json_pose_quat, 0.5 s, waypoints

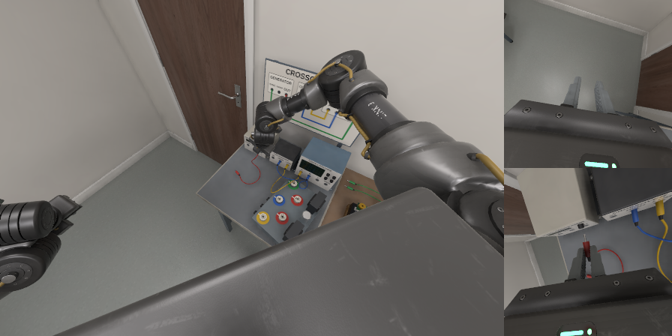R 618 -252 996, 42 -13 -90, -79 -54 -29, 10. L 452 426 1148, 47 38 -79, 62 -79 -1, 26. Base. Camera 118 -25 1623, 54 -20 -82, -34 -94 0
{"right": {"position": [0.618, -0.252, 0.996], "rotation": [0.046, -0.848, 0.480, -0.220], "gripper": 0.010}, "left": {"position": [0.452, 0.426, 1.148], "rotation": [0.110, -0.895, -0.309, -0.302], "gripper": 0.026}, "base": [0.000, 0.000, 0.000]}

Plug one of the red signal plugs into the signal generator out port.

{"right": {"position": [0.628, -0.263, 0.973], "rotation": [0.055, -0.852, 0.466, -0.231], "gripper": 0.000}, "left": {"position": [0.452, 0.427, 1.149]}, "base": [0.000, 0.000, 0.001]}
